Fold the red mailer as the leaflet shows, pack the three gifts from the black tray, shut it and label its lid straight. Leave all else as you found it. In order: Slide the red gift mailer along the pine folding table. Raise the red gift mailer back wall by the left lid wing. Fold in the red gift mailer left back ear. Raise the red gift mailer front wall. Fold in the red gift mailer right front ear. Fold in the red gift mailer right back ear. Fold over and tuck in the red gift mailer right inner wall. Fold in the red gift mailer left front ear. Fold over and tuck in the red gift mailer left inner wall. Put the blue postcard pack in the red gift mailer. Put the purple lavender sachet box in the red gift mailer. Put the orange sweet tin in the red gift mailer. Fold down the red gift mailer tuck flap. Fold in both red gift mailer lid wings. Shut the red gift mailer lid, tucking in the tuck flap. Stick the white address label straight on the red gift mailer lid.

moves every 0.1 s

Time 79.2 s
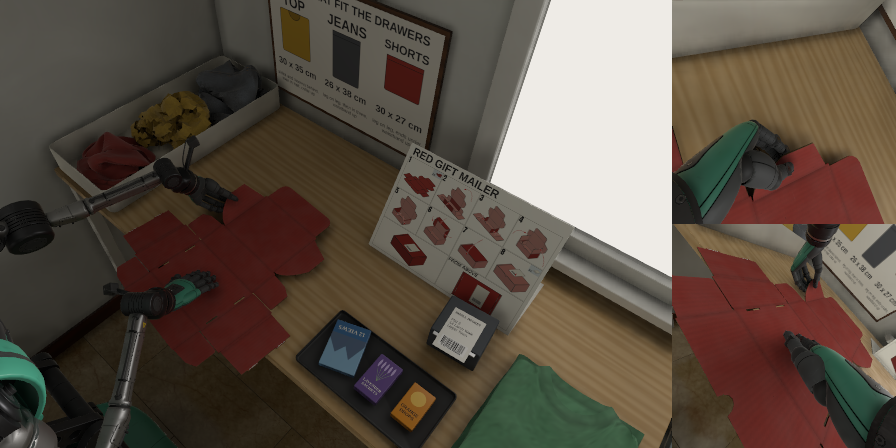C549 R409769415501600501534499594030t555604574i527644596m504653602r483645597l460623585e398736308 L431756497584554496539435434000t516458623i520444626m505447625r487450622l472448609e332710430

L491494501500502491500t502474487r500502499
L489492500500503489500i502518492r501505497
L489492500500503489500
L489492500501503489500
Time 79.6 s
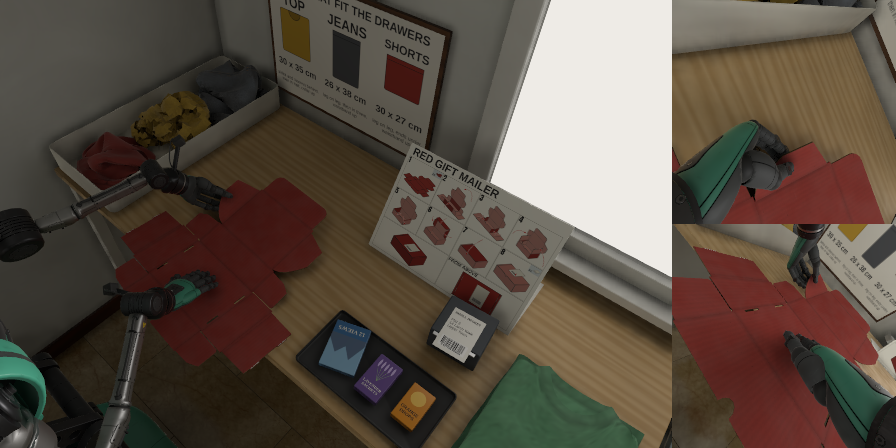C549 R409769415501600501534499594030t555604574i527644596m505653602r483645597l460623585e398737308 L427753496591542494527431433000t517458623i522445626m505448625r487451621l472449609e324716429

Rm500488512 L489493501501503490500
L489492501501504490500
Rm498487512 L489492500502505490500
L489492499502505490500
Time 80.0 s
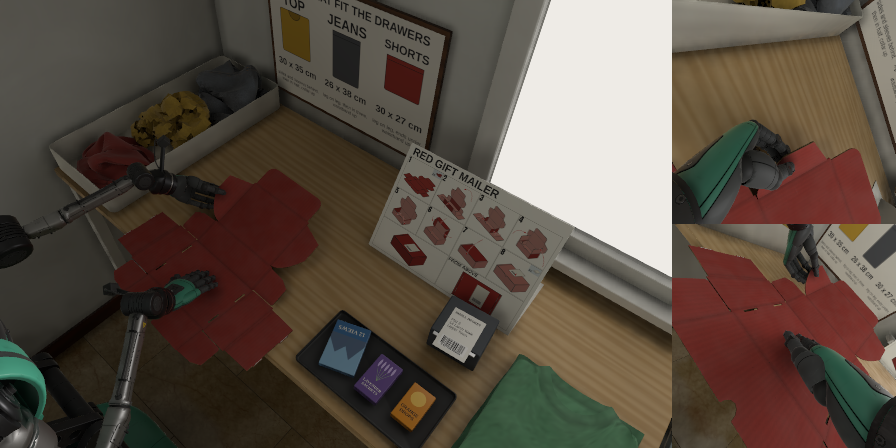C549 R409769415500600501534499594030t555604574i527644596m507654601r483645597l460623585e398736308 L423750496595529489514429431000t518458624i523445625m505448625r487451621l472449609e316720427

Rm497487513 L491494500502503492500
Rm496487512 Lt499473487m499507497
L499498501
L500499501500501500500
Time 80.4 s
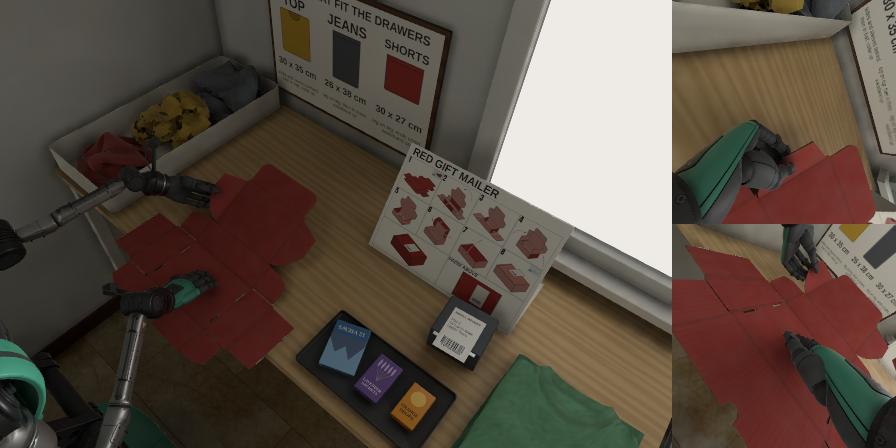C549 R409769415500600501533499594030t555604574i527644596m507653602r483645597l460623585e398736308 L421748495597523488507430429000t518459624i523446625m504448625r487451621l472449609e313722426

Rm495487513
hold
Rm495487513
Rm495486513 L498496500502504499500
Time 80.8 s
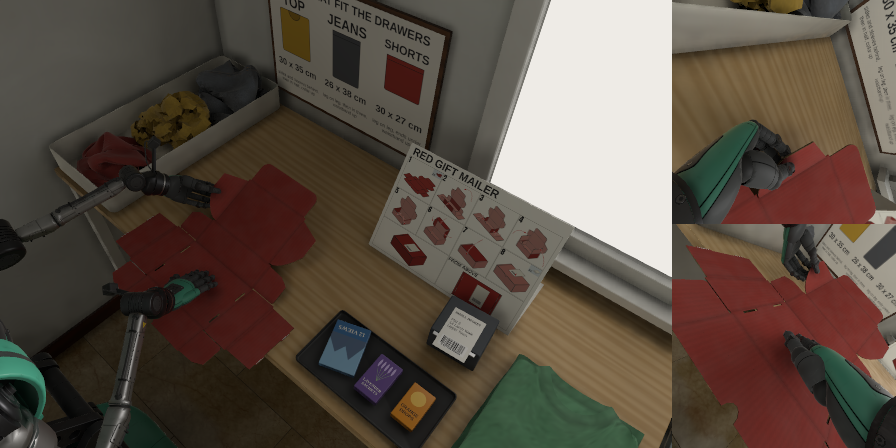C549 R409769415500600501533499594030t555604574i527644596m506654602r483645597l460623585e398736308 L421748495596523487507430429000t517459624i523446625m503448625r487451621l472449609e313721427

Rm495486513 L495489498505511499500
Rm494486513 L491483496508515499500
L489480494510517498500t498472486i497516493m501506496r501505498
L488480492512517498500
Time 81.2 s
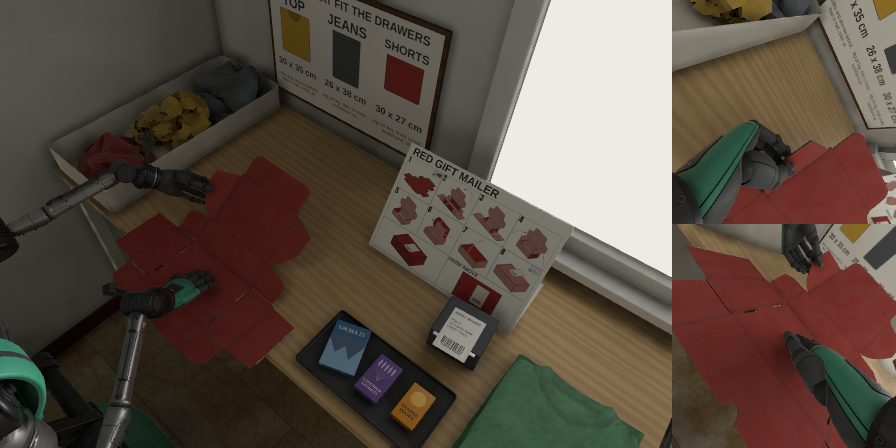C549 R409769415501600501533499594030t555604574i527644596m505653602r483645597l460623585e398736308 L418742492593523470490439422000t517459624i524447625m504448625r487451622l472449609e308720429

L487480490513516498500
Rm494486513 L486481488514515497500
L485483487514515497500
L484485486515513496500
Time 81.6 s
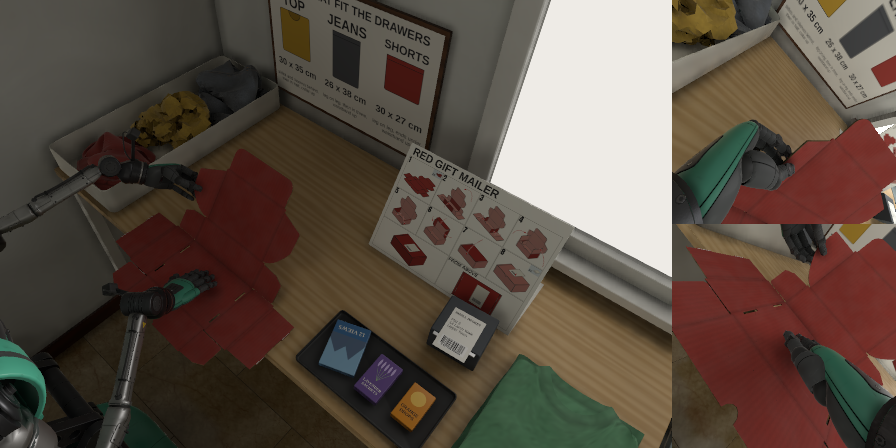C549 R409769415501600501533499594030t555604574i527644596m505653602r483645597l460623585e398736308 L412735486586527457472456415000t517460624i524447625m504448624r487451622l472449609e300720430

L483487484515511493500
L482490482514509490500
L481492481513508488500
Rm494487512 L480494481514507487500
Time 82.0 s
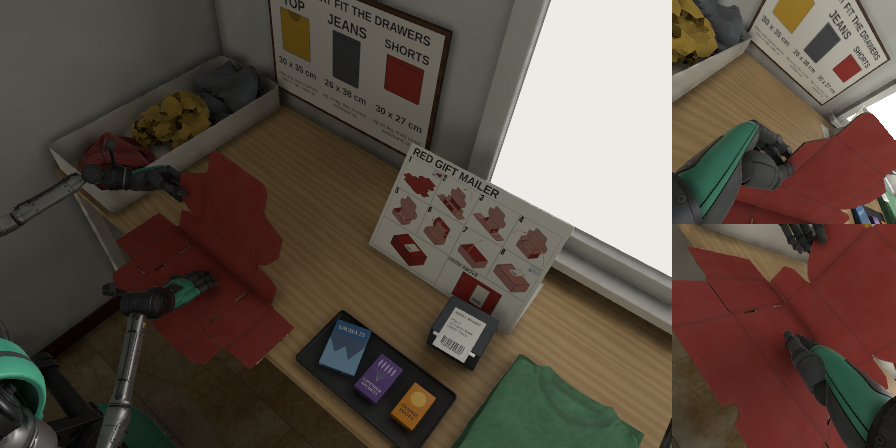C549 R409769415501600501533499595030t555604574i527644596m505653602r483645597l460623585e399736308 L405732479585525453458478412000t516460624i524447625m504448624r488452621l472449609e290723425

L480496480514506486500
L480498479514504486500
L480501478514502487500
L479504477514501487500
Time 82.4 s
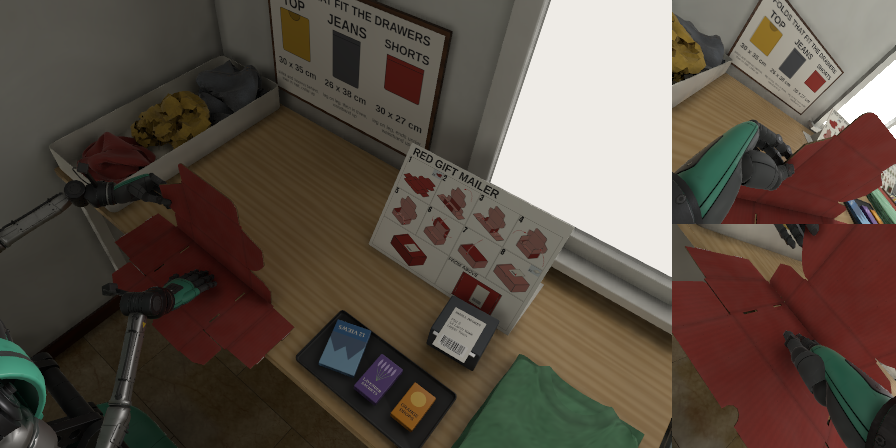C549 R408769415501600501533499595030t555604574i527644596m505653602r483645597l460623585e398736308 L396731470587518455453505412000t516460624i524447625m504448625r488452621l472449609e284729413

L478508476514501486500
L477511476515501486500
Rm493487512 L477516476515501487500
L478520476514501487500e504507466
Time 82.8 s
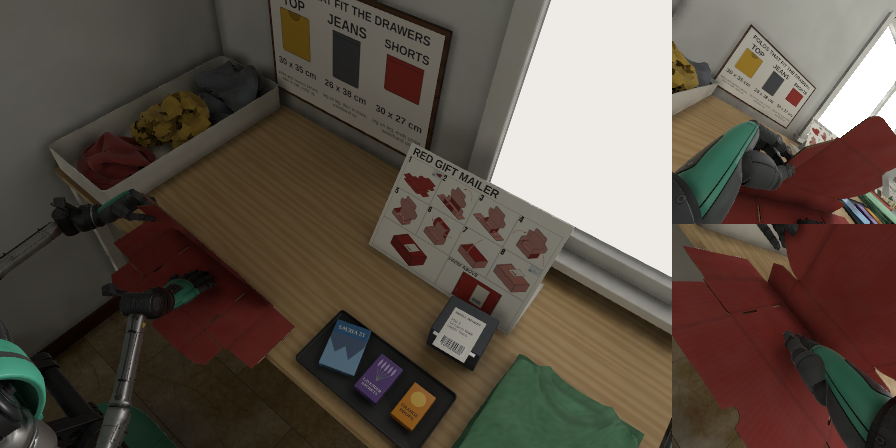C549 R408769415501600501532499595030t555604574i527644596m505653602r483645597l460623585e399736308 L387735460590510457457532416000t515461624i524449624m504448625r487450622l472449609e286735394

Rm493488511 L479524478514501487500t501470485r502507496e502503476
L484521484511501490500e503502485
L492513493506500495500e503501493
L502500503499502502500
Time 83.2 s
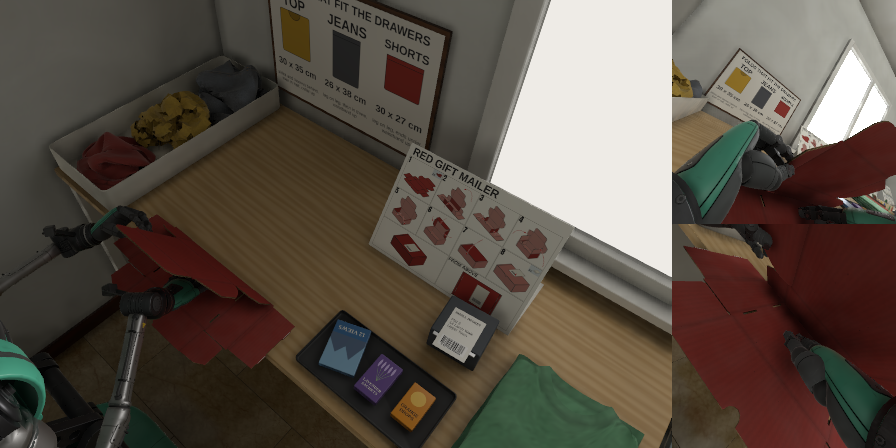C549 R408769415501600501532499595030t555604574i527644596m505653602r483645597l460623585e399736308 L382741454591504459462548421000t515461625i524449624m504447625r488449622l472449609e287737387

L511488514493505510500
L519482521489507515500r501508496
L523481525487507516500
Rm493488511 L525484526486506516500
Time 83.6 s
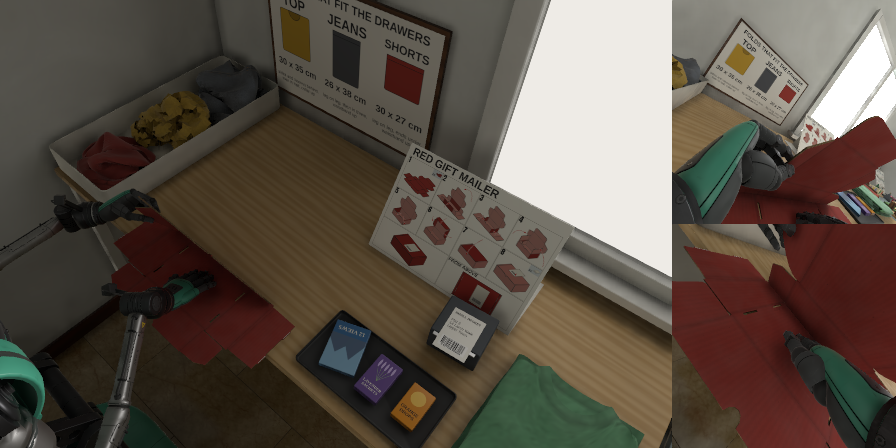C549 R408769415501600501532499595030t555604574i527644596m504653602r483645597l460623585e399736308 L389734462585513450448528419000t516461625i524449624m504448624r488451621l472449609e283733400

L526487527486505516500i496514493m501506497r501505497
L525490526486505516500
Rm495489511 L524493527486505515500t501469485i494516492r500503498
Rm497489511 L523495527487506514500i492516491m500504498r500502499
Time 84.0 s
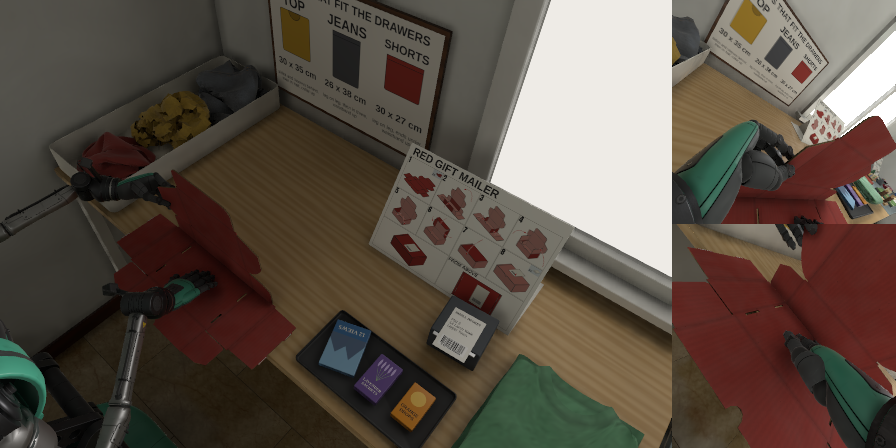C549 R409769415501600501533499594030t555604574i527644596m501654601r483645597l460623585e399736308 L399731472578517440439500421000t516461625i524449624m504449624r488452620l472449609e285725421

L523498528487507513500t501468484i493516492
Rm498488512 L521502527487507514500t503468484i497514493
L521506526486504514500
Rm499487512 L520508524486501514500
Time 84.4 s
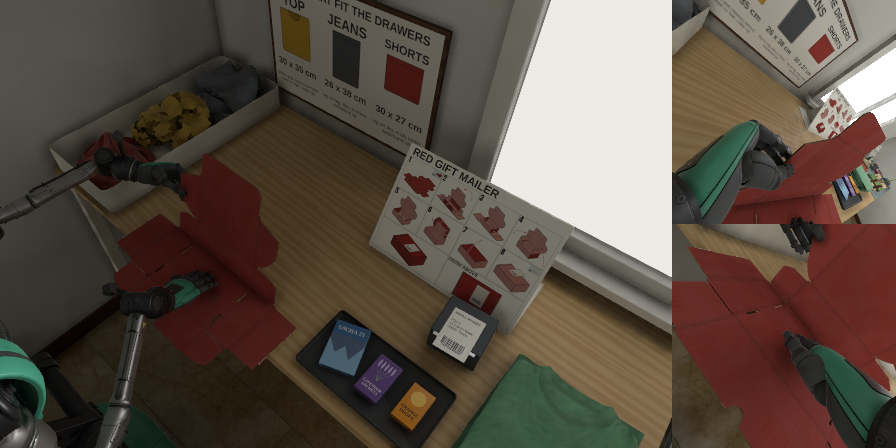C549 R409769415501600501533499594030t555604574i527644596m502654601r483645597l460623585e398736308 L407732482569517430434474429000t516460624i524448625m504448624r488452620l472449609e299716434

L519509522486498513500i496516492m501505497
Rm499487512 L514507517489497511500t501484494i497509496m500503499r500501500
Rm499487512 L507503510t499500500i499500500m499500500r500499500
Rm500487513 L502500504499499502500t500501500i500499500m500499500l500499500
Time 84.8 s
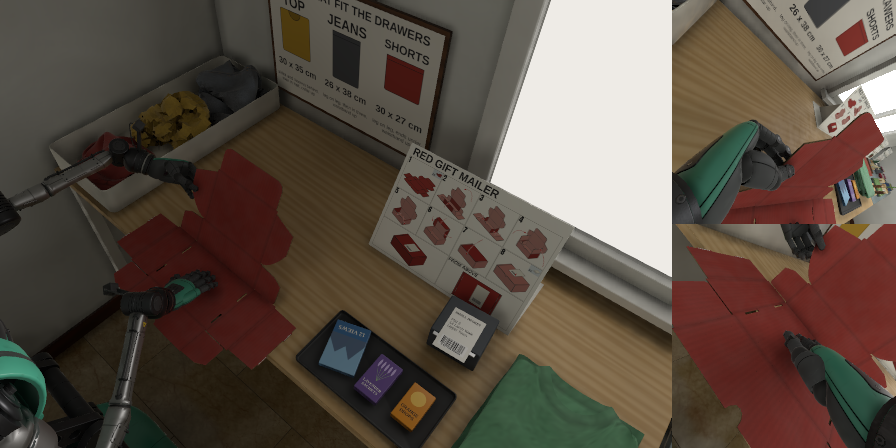C549 R409769415501600501533499594030t555604574i527644596m503654601r483645597l460623585e398736308 L412735487569516429440458432000t515462625i523447625m504448625r488452620l472449609e309709439

Lt500501500i501499500m500498500r500498500l500498500
Lt500501500i501498500m500497500r500497500l500497500
Lt500501499i501498499m500497500r500497500l500496500
Rm500486513 Lt500508499i500491499m500491500r500491500l499489500
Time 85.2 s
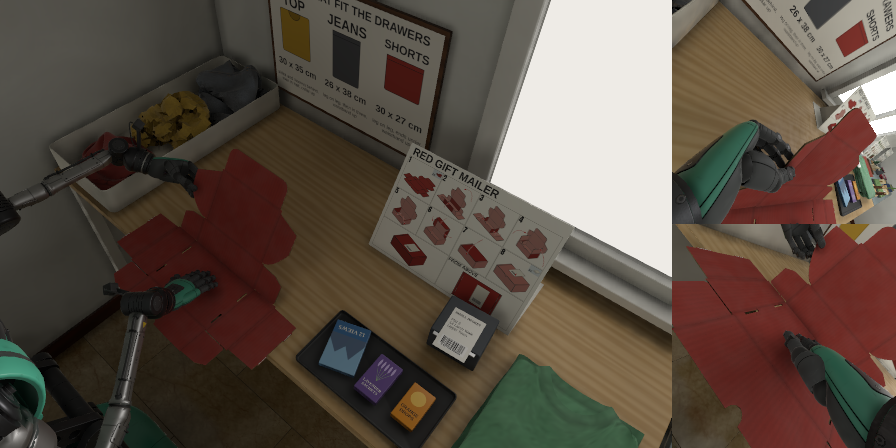C549 R409769415501600500534499594030t555604574i527644596m503654601r483645597l460623585e398736308 L412735487569516429440458432005t515464625i524444625m504444624r488448620l472445609e309709439

Rm500486514 Lt500509499i498491500m500491501r500490501l500487500
Lt500506500i498494501r499489502l500493500
Lt500501500i498498501l501495500
L497500503500499501500t500504500i499495500m500494500r499492501l500493500
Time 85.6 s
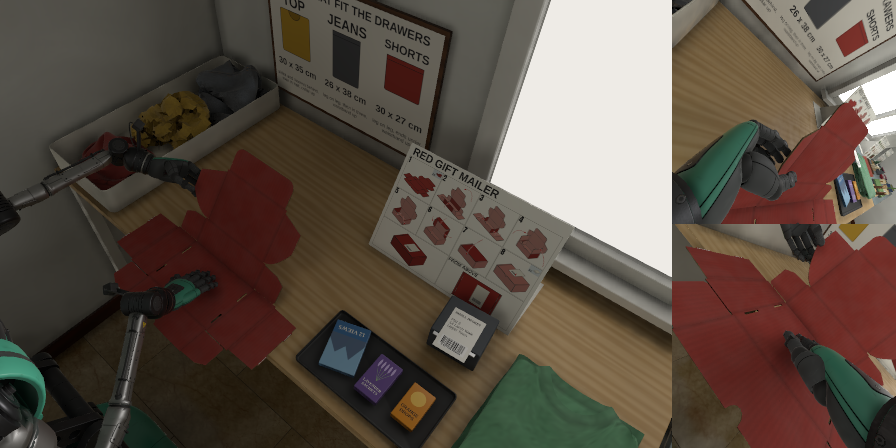C549 R409769415501600501534499594030t555604574i527644596m504654602r483645597l460623585e398736308 L411735487569516429440458432021t515471624i522435625m504436625r487436622l472434609e309709439

Rm500486513 L492500509499497501500t500507500i499493500m500492500r500491500l500491500
L488499514499496501500
Rm500486513 L486498516498496501500
L486499514499496502500t500503500i500496500m500496500r500496500l500496500
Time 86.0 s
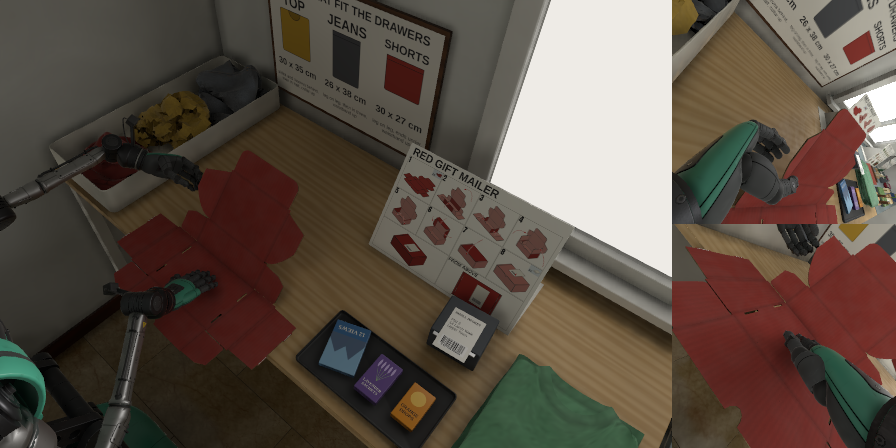C549 R409769415501600501534499594030t555604574i527644596m504654602r483645597l460623585e398736308 L406734492572516433444456430035t515478624i521429625m504428625r488428622l472426609e307709440

L486502512501496503500t500508500i500491500m500491500r500492500l500491500
L487505508505498504500t500512500i500488500m500488500r500488500l500488500e486498503
Rm500486513 L489507503511502505500
L491510499515505506500
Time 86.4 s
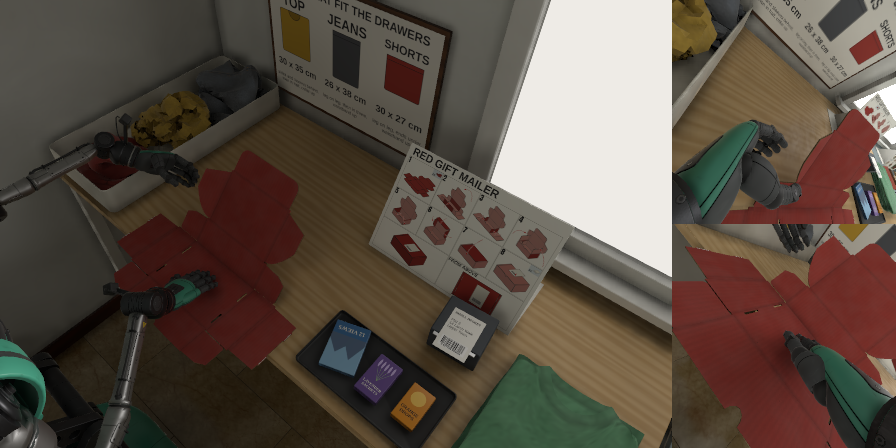C549 R409769415501600501534499594030t555604574i527644596m504654602r483645597l460623585e398736308 L401737495571527436448460425058t515489624i521417625m504417625r487416622l472413609e302708441

L493513496516506506500
L493514494517507506500
L493515494517506507500
L493514494517506507500
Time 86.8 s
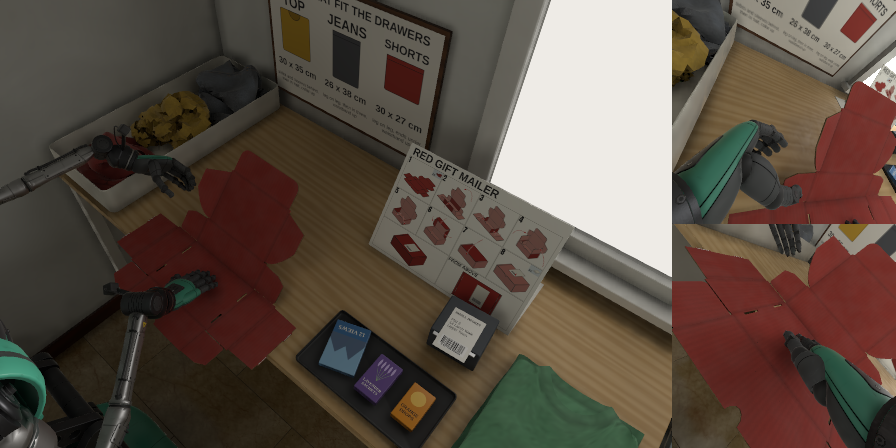C549 R409769415501600501534499594030t555604574i527644596m504653602r483645597l460623585e398736308 L398743493562549439444473422059t515490624i521416625m504416625r487415622l472413609e297708441

L493515493516506507500
L493515493517506507500
L494514493517506506500
L493515493517506506500
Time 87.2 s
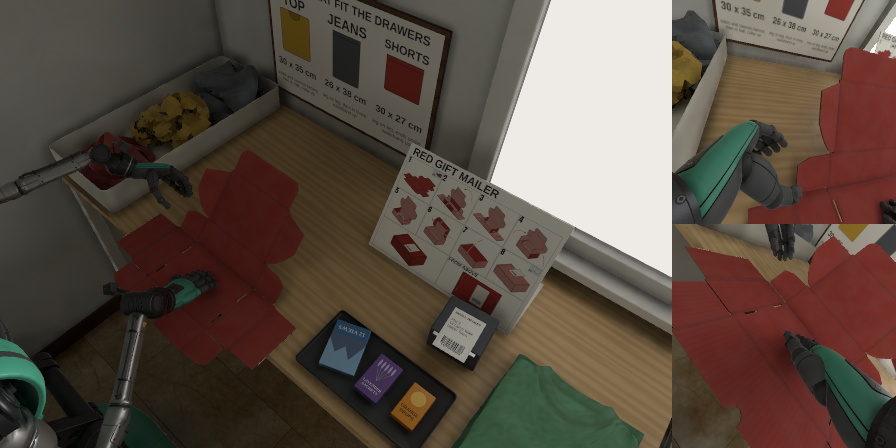C549 R409769415501600501534499594030t555604574i527644596m504653602r483645597l460623585e398736308 L394750490552568448439487422059t515490624i521416625m504416625r487415622l472413609e292709440

L493514493516506506500
L493515493516506507500
Rm500486514 L494515493517506507500
L495512494513505505500
